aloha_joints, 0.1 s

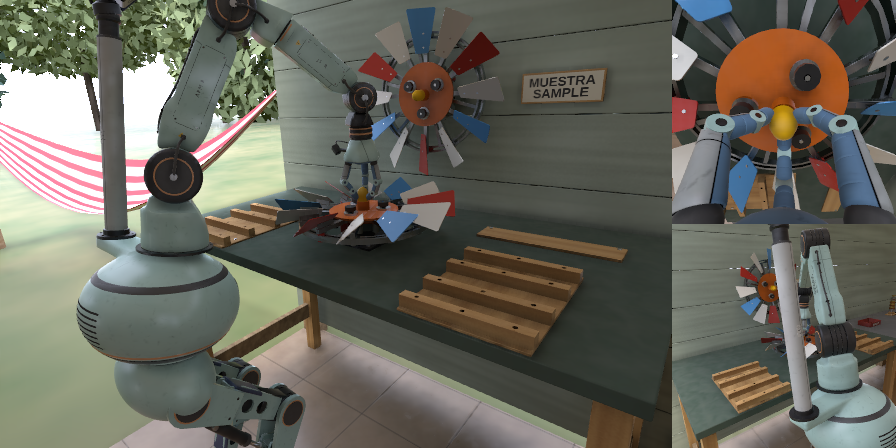R joints 29 12 110 10 49 -5, 377 -201 123, 3 3 -100, 87 -50 1, 23, tips 0 -21 145, 17 10 145, -16 9 145. Torso joints 200. Base. Camera -465 -881 390, 70 65 -31, 67 -74 -6
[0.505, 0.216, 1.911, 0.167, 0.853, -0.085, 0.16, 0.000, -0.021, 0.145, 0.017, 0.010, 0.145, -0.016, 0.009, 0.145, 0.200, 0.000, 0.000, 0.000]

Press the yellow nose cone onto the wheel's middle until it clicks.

[0.504, 0.234, 1.918, 0.171, 0.831, -0.090, 0.05, 0.000, 0.009, 0.127, -0.017, -0.012, 0.117, 0.017, -0.012, 0.118, 0.200, 0.000, 0.000, 0.000]
